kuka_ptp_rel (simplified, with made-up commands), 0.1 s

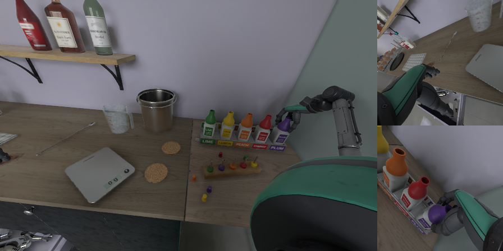R joints -9 58 68 74 58 -87 -26, 277 -761 139, 0 0 -100, 92 -39 0, 49, tips 15 13 125, 24 77 125, 6 75 126, -10 40 66, -22 39 59. L joints 47 21 -15 104 22 -102 19, 572 207 153, 0 0 -100, -100 0 0, 96, tips 15 12 123, 21 -106 124, 4 -106 125, -13 -107 122, -28 -104 102. Torso joints 261. Base. Head -36 29. Camera 122 -53 473, 66 -51 -56, -58 -81 6

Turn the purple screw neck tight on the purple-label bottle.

R: PTP_REL {A1 -0.62, A2 -1.08, A3 -0.27, A4 2.53, A5 -2.86, A6 0.87, A7 5.74}
R: GRIP(31.6)
R: SET_thumb({thumb_x 0.5, thumb_y 8.8, thumb_z -1.0})
R: SET_index({index_x -0.5, index_y -4.4, index_z -0.5})
R: SET_middle({middle_x 0.0, middle_y -0.8, middle_z -1.3})
R: SET_ring({ring_x 0.0, ring_y 0.0, ring_z -1.5})
R: SET_little({little_x 0.4, little_y 0.5, little_z -1.1})
L: PTP_REL {A1 -0.13, A2 0.02, A3 0.01, A4 -0.02, A5 0.00, A6 0.12, A7 -0.02}
